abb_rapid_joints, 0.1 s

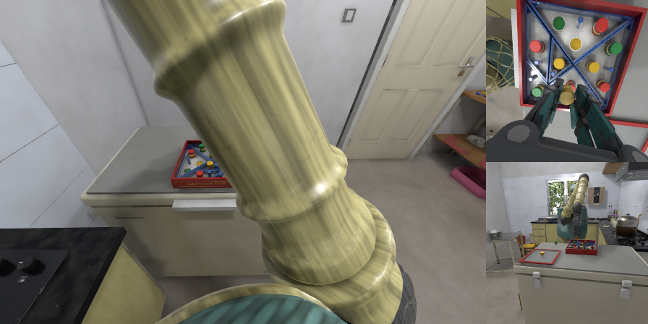R joints 152 -14 -32 117 34 -50 -87, 610 -392 993, -1 -1 -100, 63 -78 0, 24. Torso joints 528. Base. Head -43 40. Camera 113 -57 1386, 56 -52 -64, -68 -74 0
MoveAbsJ [151.8,-14.0,-32.4,117.0,33.7,-50.0,-87.2], vmax, fine, tool0;
g_MoveTo 23.6;
Set_torso [527.8];
Set_base [0.0,0.0,0.0];
Set_head [-42.5,39.9];

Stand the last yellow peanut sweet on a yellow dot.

MoveAbsJ [151.0,-13.4,-27.1,113.2,31.8,-49.8,-80.0], vmax, fine, tool0;
g_MoveTo 21.1;
